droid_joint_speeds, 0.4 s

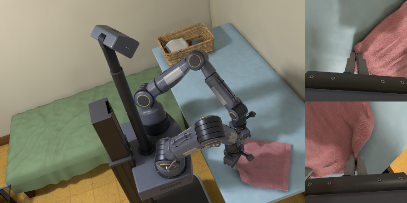R joints 23 30 19 128 -58 33 99, 347 -235 840, 2 2 -100, -81 -59 -3, 5. L joints -24 66 17 85 -43 48 77, 441 -100 815, 0 -4 -100, 19 -98 4, 6. Torso joints 515. Base. Camera 17 -1071 2201, 4 73 -68, 94 -26 -22

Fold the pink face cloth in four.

[0.00, 0.00, 0.00, 0.00, 0.00, 0.00, 0.00, 0.96, 0.01, 0.01, 0.01, -0.01, 0.01, 0.02, -0.02, 0.97, 0.000, 0.000, 0.000, 0.000]
